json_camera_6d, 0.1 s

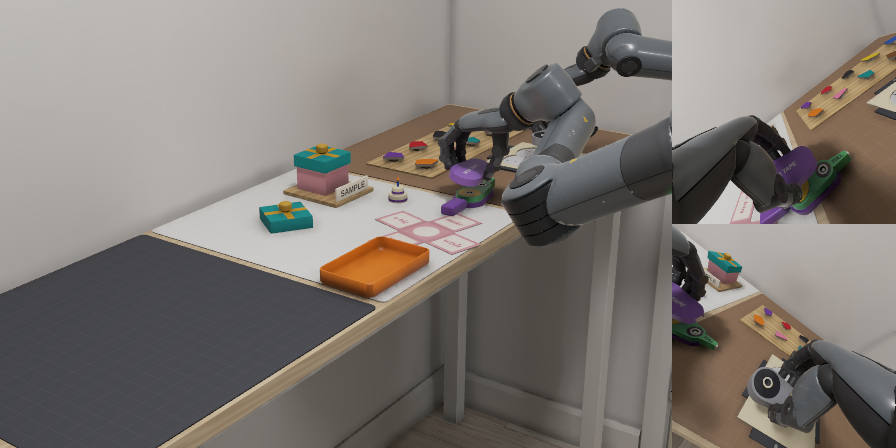R 406 -177 1976, -2 94 35, -78 -23 58, 34, tips 17 21 124, 26 74 125, 6 71 124, -14 68 121. L 240 -103 1842, -17 84 52, 78 43 -45, 43, tips 17 -15 124, 26 -73 125, 6 -76 125, -15 -77 121. Camera 659, -2 -93 -37
{"right": {"position": [0.406, -0.177, 1.976], "rotation": [-0.622, 0.266, -0.736, -0.783, -0.233, 0.577], "gripper": 0.034, "thumb": [0.017, 0.021, 0.124], "index": [0.026, 0.074, 0.125], "middle": [0.006, 0.071, 0.124], "ring": [-0.014, 0.068, 0.121]}, "left": {"position": [0.240, -0.103, 1.842], "rotation": [0.604, -0.328, 0.726, 0.779, 0.434, -0.452], "gripper": 0.043, "thumb": [0.017, -0.015, 0.124], "index": [0.026, -0.073, 0.125], "middle": [0.006, -0.076, 0.125], "ring": [-0.015, -0.077, 0.121]}}

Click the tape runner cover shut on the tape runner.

{"right": {"position": [0.407, -0.177, 1.977], "rotation": [-0.623, 0.266, -0.736, -0.782, -0.233, 0.578], "gripper": 0.019, "thumb": [0.019, 0.043, 0.119], "index": [0.026, 0.060, 0.122], "middle": [0.006, 0.066, 0.123], "ring": [-0.015, 0.065, 0.120]}, "left": {"position": [0.254, -0.094, 1.851], "rotation": [0.573, -0.324, 0.753, 0.785, 0.482, -0.390], "gripper": 0.027, "thumb": [0.019, -0.040, 0.119], "index": [0.025, -0.060, 0.121], "middle": [0.006, -0.068, 0.123], "ring": [-0.015, -0.073, 0.121]}}
